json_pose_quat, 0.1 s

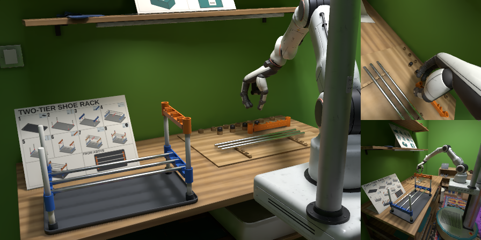R 755 -221 170, -1 1 -100, 95 33 0, 35, tips 21 38 176, 34 95 178, 9 95 178, -14 57 94, -30 56 85. Base. Camera -592 727 602, 88 -38 -29, -41 -91 -4
{"arm": {"position": [0.755, -0.221, 0.170], "rotation": [0.006, -0.580, -0.814, -0.004], "gripper": 0.035, "thumb": [0.021, 0.038, 0.176], "index": [0.034, 0.095, 0.178], "middle": [0.009, 0.095, 0.178], "ring": [-0.014, 0.057, 0.094], "little": [-0.030, 0.056, 0.085]}, "base": [0.000, 0.000, 0.000]}

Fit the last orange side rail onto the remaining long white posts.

{"arm": {"position": [0.780, -0.268, 0.147], "rotation": [-0.003, -0.625, -0.780, -0.004], "thumb": [0.021, 0.038, 0.177], "index": [0.034, 0.094, 0.178], "little": [-0.030, 0.056, 0.084]}}
